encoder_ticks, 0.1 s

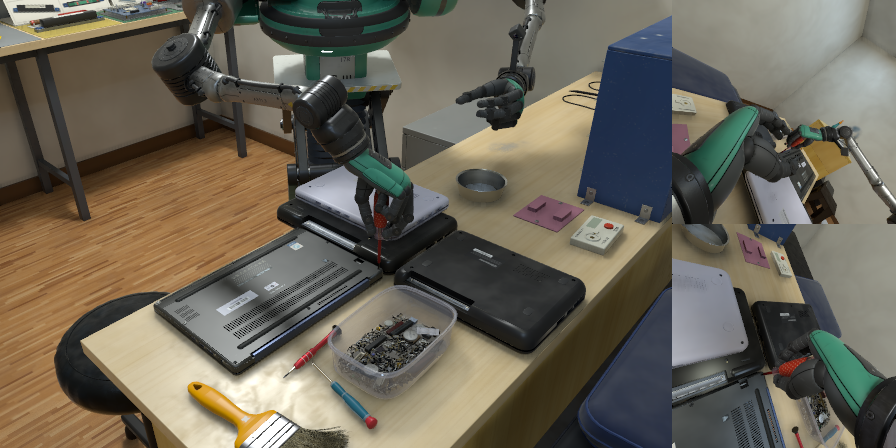R joints 73 19 -65 70 79 -68 -42, 581 7 95, 7 -10 -99, 15 98 -9, 9, tips 15 33 124, 23 58 125, 6 56 124, -10 43 56, -22 42 51. L joints -66 58 32 138 41 22 95, 362 211 207, 37 -93 -2, -93 -36 -3, 42, tips 15 -18 124, 23 -75 126, 6 -75 125, -10 -40 66, -21 -39 60. Torso joints 227. Base. Camera 1373 -137 584, -85 8 -51, 11 99 -2
2874,2260,1307,2840,2941,1279,1575,9,15,33,124,23,58,125,6,56,124,-10,43,56,-22,42,51,1294,2713,2407,3614,2514,2299,3129,42,15,-18,124,23,-75,126,6,-75,125,-10,-40,66,-21,-39,60,227,0,0,2048

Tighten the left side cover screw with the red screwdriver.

2863,2272,1301,2862,2908,1298,1654,1,16,60,113,21,43,120,5,45,119,-10,44,56,-21,42,50,1296,2714,2406,3614,2515,2297,3128,42,15,-18,125,23,-75,126,6,-75,125,-10,-41,66,-21,-39,60,227,0,0,2048
